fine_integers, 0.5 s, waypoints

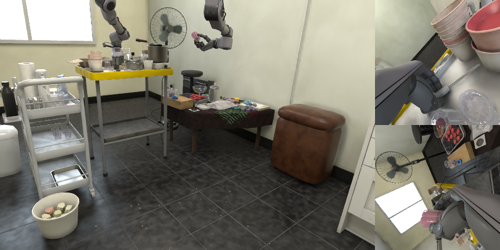R 440 2 986, -10 85 51, 43 50 -75, 31, tips 15 24 124, 23 70 125, 5 71 125, -12 43 55, -28 40 51. L 143 463 770, 2 -3 -100, 75 66 0, 18, tips 14 -28 124, 22 -61 124, 5 -61 125, -12 -43 56, -28 -40 51. Base. Camera -1210 -704 1009, 85 39 -34, 43 -90 4
44037,179,98630,-9934,-3165,-3501,3123,1469,2412,12396,2255,7003,12512,500,7066,12459,-1178,4284,5523,-2777,4031,5109,14308,46298,77010,12801,28342,-213,1847,1429,-2790,12370,2176,-6144,12442,500,-6130,12496,-1179,-4313,5612,-2768,-3984,5077,0,0,0

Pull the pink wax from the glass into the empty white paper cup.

44043,185,98651,-9932,-3165,-3501,1678,2012,6216,10792,2258,5139,11921,400,5062,11570,-1168,4288,5515,-2779,4028,5115,14321,46276,77813,12801,28342,-212,2447,1522,-2708,12390,2263,-6659,12495,500,-6694,12503,-1148,-4021,6498,-2743,-3792,5820,-1,-6,-1
